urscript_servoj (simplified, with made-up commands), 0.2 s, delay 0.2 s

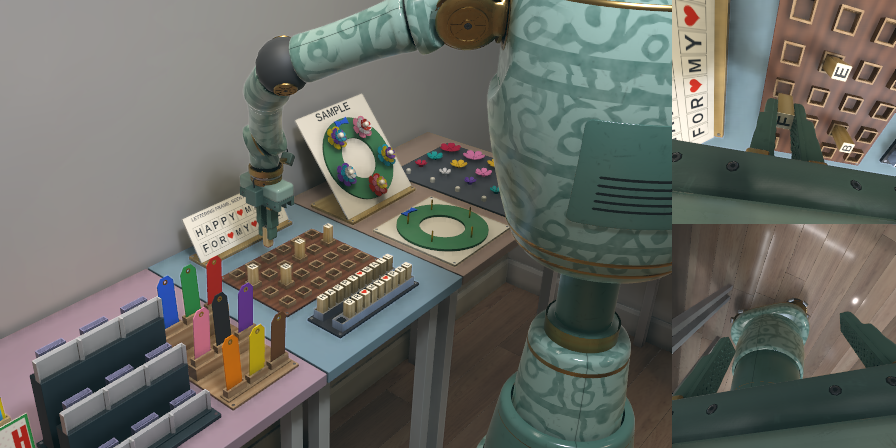R joints 9 -3 -12 85 37 -114 50, 379 -161 85, 0 0 -100, 0 -100 0, 110. L joints 18 70 -62 64 103 -50 -35, 265 598 71, 0 1 -100, -58 -82 -1, 15. Torso joints 536. Base. Camera -1210 314 924, 87 8 -49, 10 -99 1
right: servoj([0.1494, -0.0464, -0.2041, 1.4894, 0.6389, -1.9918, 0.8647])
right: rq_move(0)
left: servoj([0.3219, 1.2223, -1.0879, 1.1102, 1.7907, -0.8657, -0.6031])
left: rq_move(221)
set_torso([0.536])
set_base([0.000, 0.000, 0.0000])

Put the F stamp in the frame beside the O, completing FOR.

left: servoj([0.2071, 1.4244, -1.1440, 1.4883, 1.6235, -0.7134, -0.3461])
left: rq_move(255)
